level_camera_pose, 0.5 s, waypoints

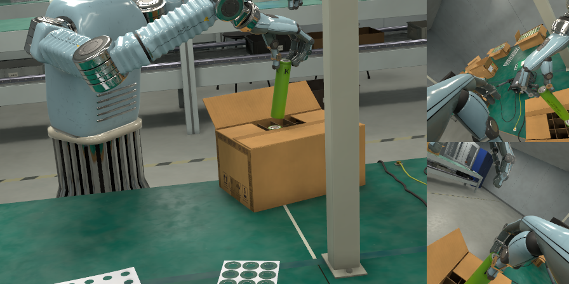R 140 322 1594, 0 98 19, 86 -10 50, 26, tips 16 70 127, 25 112 128, 6 113 128, -11 106 123, -28 109 106. L 128 206 1748, 0 100 0, -79 0 62, 108, tips 16 -23 126, 25 -155 127, 6 -155 127, -11 -156 122, -28 -156 103. Camera 631, -2 30 95, 100 7 0
R535581649500598519586490550026t500500500i500500500m500500500r500500500l500500500 L532552687500600500421500562108t500500500i500500500m500500500r500500500l500500500

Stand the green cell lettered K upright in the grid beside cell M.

R541585653501598519586490550011t501511498i499493499m500494499
